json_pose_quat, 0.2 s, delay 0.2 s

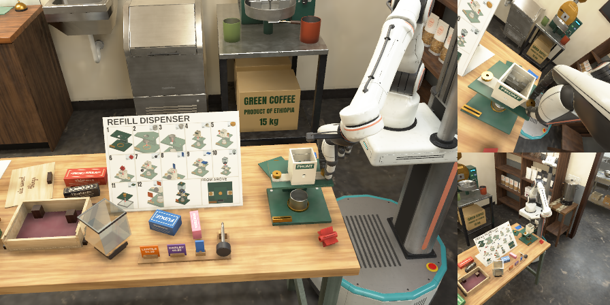R 398 345 152, 1 1 -100, 0 -100 -1, 9, tips 19 45 177, 23 87 179, 9 63 107, -13 58 96, -30 56 85. Base. Camera 705 1273 940, -2 -80 -61, -100 5 -3
{"arm": {"position": [0.398, 0.345, 0.152], "rotation": [0.003, -1.000, -0.002, -0.004], "gripper": 0.009, "thumb": [0.019, 0.045, 0.177], "index": [0.023, 0.087, 0.179], "middle": [0.009, 0.063, 0.107], "ring": [-0.013, 0.058, 0.096], "little": [-0.030, 0.056, 0.085]}, "base": [0.000, 0.000, 0.000]}

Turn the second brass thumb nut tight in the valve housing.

{"arm": {"position": [0.398, 0.345, 0.153], "rotation": [0.003, -1.000, -0.001, -0.004], "gripper": 0.017, "thumb": [0.018, 0.039, 0.177], "index": [0.024, 0.093, 0.179], "middle": [0.009, 0.063, 0.106], "ring": [-0.013, 0.058, 0.095], "little": [-0.029, 0.056, 0.085]}}
